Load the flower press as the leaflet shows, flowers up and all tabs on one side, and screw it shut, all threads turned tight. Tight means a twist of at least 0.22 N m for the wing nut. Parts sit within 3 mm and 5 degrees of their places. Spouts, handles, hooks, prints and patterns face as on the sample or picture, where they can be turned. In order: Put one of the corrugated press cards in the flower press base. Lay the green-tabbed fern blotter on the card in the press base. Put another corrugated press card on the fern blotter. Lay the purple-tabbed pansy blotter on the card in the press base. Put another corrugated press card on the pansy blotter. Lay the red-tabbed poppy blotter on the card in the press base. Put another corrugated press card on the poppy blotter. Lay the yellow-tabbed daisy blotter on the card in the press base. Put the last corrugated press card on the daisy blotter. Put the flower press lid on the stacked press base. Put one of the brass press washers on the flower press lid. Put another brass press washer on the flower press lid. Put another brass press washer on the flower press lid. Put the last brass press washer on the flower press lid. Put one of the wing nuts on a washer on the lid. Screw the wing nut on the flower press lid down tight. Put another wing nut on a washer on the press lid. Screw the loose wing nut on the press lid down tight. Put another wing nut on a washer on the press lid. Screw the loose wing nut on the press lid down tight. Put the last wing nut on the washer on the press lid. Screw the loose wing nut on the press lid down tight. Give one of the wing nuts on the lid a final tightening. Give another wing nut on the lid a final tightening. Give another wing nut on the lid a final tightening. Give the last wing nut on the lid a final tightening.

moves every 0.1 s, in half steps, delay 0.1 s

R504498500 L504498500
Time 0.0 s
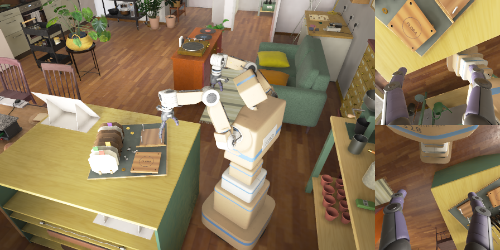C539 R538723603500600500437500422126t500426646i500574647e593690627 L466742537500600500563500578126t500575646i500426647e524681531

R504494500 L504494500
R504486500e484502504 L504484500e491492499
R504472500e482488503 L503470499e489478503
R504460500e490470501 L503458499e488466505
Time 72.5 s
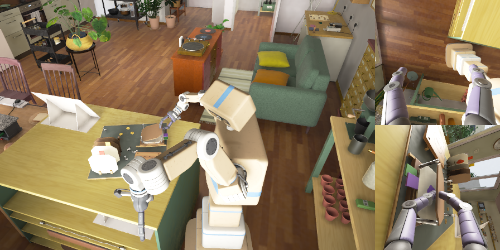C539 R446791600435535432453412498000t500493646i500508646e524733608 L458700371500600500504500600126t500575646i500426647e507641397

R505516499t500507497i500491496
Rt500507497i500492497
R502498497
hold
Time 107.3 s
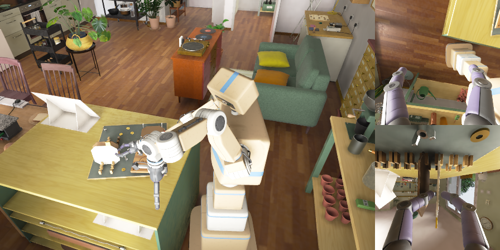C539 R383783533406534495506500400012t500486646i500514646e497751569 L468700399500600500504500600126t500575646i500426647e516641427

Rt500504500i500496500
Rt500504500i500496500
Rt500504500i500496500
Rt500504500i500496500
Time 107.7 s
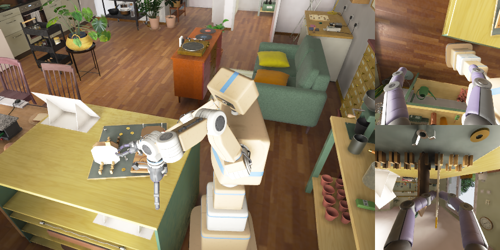C539 R383783533406534495506500400003t500491646i500510646e497751569 L468700399500600500504500600126t500575646i500426647e516641427

Rt500504498i500493497
Rt500514492i500478488
Rt500523485i500465476
Rt500525484i500463474
hold
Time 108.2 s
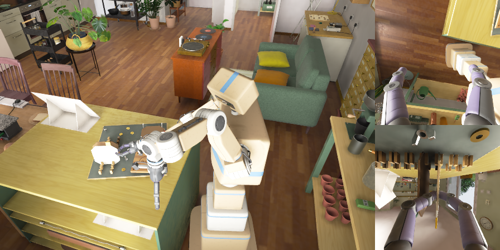C539 R383783533406534494506500400000t500493645i500507645e497751569 L468700399500600500504500600126t500575646i500426647e516641427

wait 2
R504484505
R504460505
R508436502
R514420504
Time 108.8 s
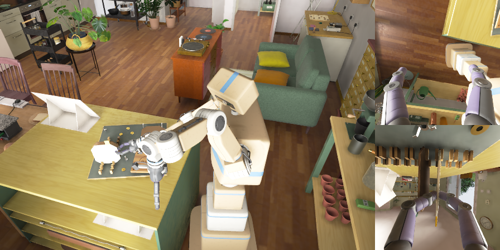C539 R383779533406534494506500400000t500493645i500507645e496751571 L468700399500600500504500600126t500575646i500426647e516641427

R530414504
R553416505
R559430507
R548448505
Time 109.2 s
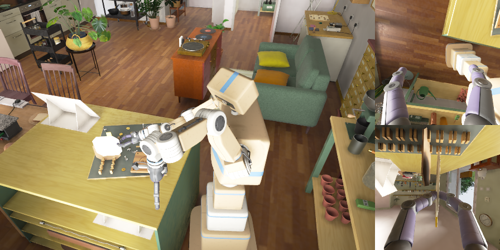C539 R391762534406534494506500400000t500494644i500507645e497751579 L468700399500600501504499600126t500575646i500426647e516641427

R531468502
hold
R506494501
hold
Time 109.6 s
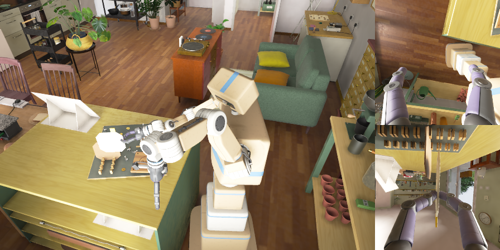C539 R396757534406534495506500400000t500494644i500507645e498752583 L468700399500600500504500600126t500575646i500426647e516641427

hold
B499497505
B495487518
B489473536
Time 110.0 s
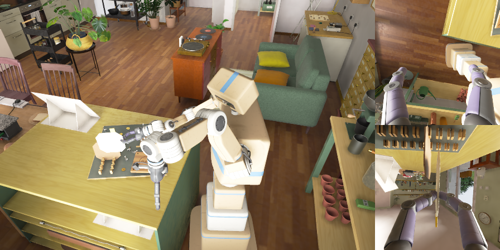C539 R396757533406534494507500400000t500494644i500507645e498752583 L469701399500600501503499600126t500575646i500426647e517641427

B485461553
R507496511 B483455562
B483454562
B484458557
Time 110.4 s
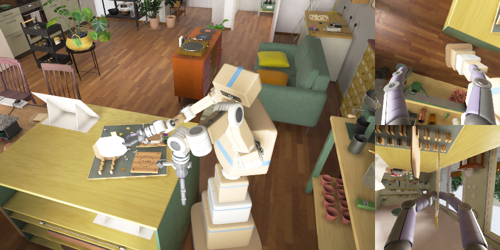C539 R400757525408534480522500402000t500494644i500507645e494752589 L493700404500600500488500599126t500575646i500426647e533640437

B488469543
B493483525
hold
hold
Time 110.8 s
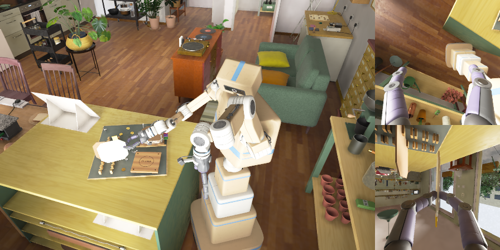C539 R402757519411534470532500405000t500494644i500507645e488752593 L507700409500600500478500597126t500575646i500426647e547641447

hold
hold
hold
hold
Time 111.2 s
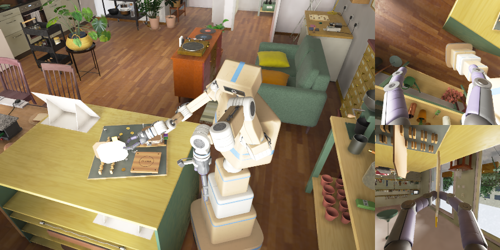C539 R402757518411534470532500405000t500494644i500507645e488752593 L507700407500600501477499597126t500575646i500426647e547641447

hold
hold
hold
hold
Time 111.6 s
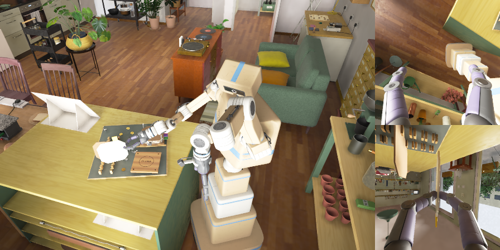C539 R402757518411534470532500405000t500494644i500507645e488752593 L507700408500600500478500597126t500575646i500426647e547641447

R506472510502498504500
R508450521508492507500
R515454550519480516500
R523476579527470525500
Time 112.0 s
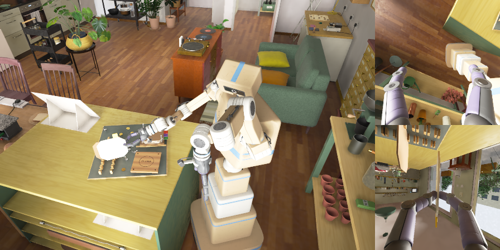C539 R403751521411533468536505407000t500494644i500507645e488751595 L507700408500600501478500597126t500575646i500426647e547641447

R530498594533464531500
R531512597536462533500
R532518595536460533500
R532520595536460533500
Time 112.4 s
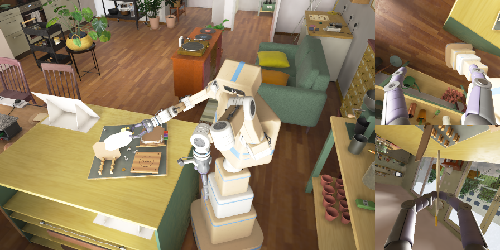C539 R409751539415523453552535422000t500494644i500507645e493752620 L507700408500600501478500597126t500575646i500426647e547641447

R532518595536460533500
R530518594536462533500
R530518594536460533500
R530518592536462533500
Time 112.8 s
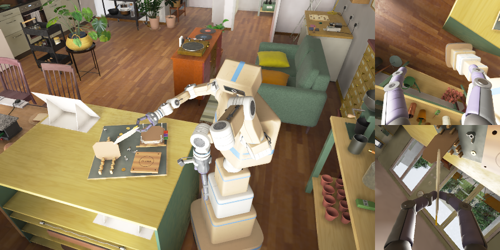C539 R415755557425519437558565451000t500494644i500507645e502742644 L507700408500600500477500597126t500575646i500426647e547641447

R530516594536462533500
R530516594536462533500
R528516591536462530500
R529516589536462530500
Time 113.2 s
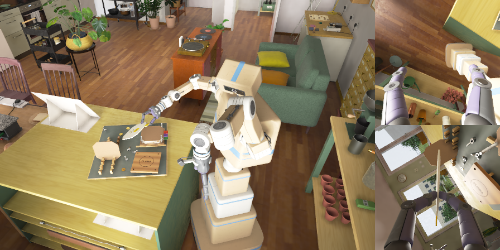C539 R421759576439522423549586486000t500494644i500507645e511730657 L507700408500600500478500597126t500575646i500426647e547641447

R530514592536460533500t500523486i500463473
R530514592536460533500
R529514589535462532500
R528516586535462532500
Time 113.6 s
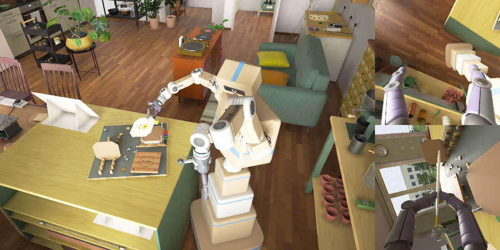C539 R427763595456531416528594520000t500494644i500507645e514721662 L507700408500600500478500597126t500575646i500426647e547641447

R528526579536464530500
R528536572532468528500
R520544542522478518500
R511544516511488509500
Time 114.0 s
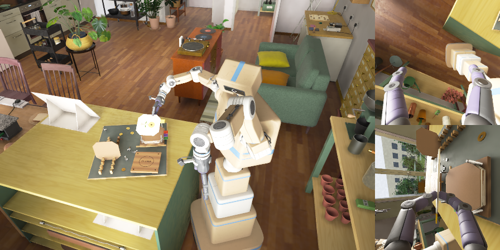C539 R433770612468542415501590544000t500494644i500507645e513718662 L507700408500600500478500597126t500575646i500426647e547641447

R505528499
R504510498
hold
hold
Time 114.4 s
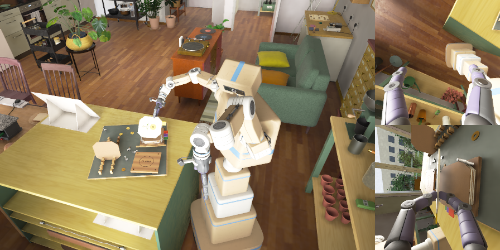C539 R433776613470544415498588547000t500494644i500507645e510719660 L507700408500600500478500597126t500575646i500426647e547641447

hold
hold
R503496495
R502496492
R504498493
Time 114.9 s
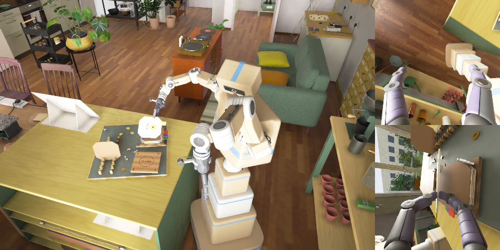C539 R433775612470544415498588547000t500494644i500507645e510719660 L507700408500600500478500597126t500575646i500426647e547641447

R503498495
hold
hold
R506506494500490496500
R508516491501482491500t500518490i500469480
